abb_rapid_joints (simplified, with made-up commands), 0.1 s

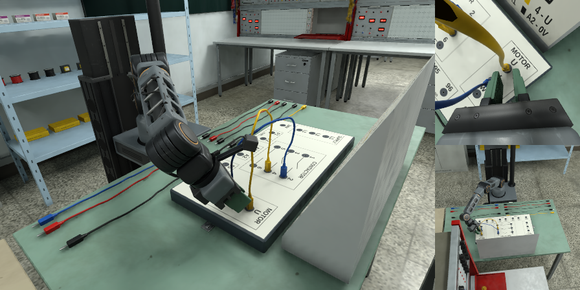R joints 33 55 51 39 78 -101, 635 -229 71, 32 53 -78, 85 -52 0, 22. Torso joints 341. Base. Camera 906 -588 431, -59 66 -46, 76 64 -5
MoveAbsJ [32.6,54.8,51.2,39.3,78.3,-100.9], v10, fine, tool0;
g_MoveTo 21.9;
Set_torso [341.2];
Set_base [0.0,0.0,0.0];

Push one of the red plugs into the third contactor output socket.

MoveAbsJ [33.1,50.9,54.1,36.1,76.0,-96.6], v200, fine, tool0;
